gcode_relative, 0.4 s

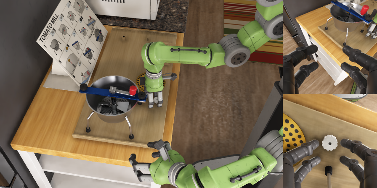R 430 -189 30, 0 0 -100, 0 100 0, 38, tips 18 -27 147, 18 27 147, -18 27 146, -18 -27 147. L 535 167 222, 38 -72 -58, -88 -47 0, 44, tips 18 30 146, 18 -30 146, -18 -30 146, -18 30 146. Base. Camera 629 595 1003, -12 -64 -76, -98 19 0

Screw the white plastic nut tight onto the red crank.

T1 G91 G1 X0.0 Y0.0 Z0.0 A0.0 B0.0 C0.0 S22.9
T1 M100 (thumb) 0.0 10.2 0.0
T1 M100 (index) 0.0 -9.4 0.0
T1 M100 (middle) 0.0 -8.4 1.0
T1 M100 (ring) 0.0 8.9 0.0
T2 G91 G1 X0.0 Y0.0 Z0.0 A0.0 B0.0 C0.0 S44.5
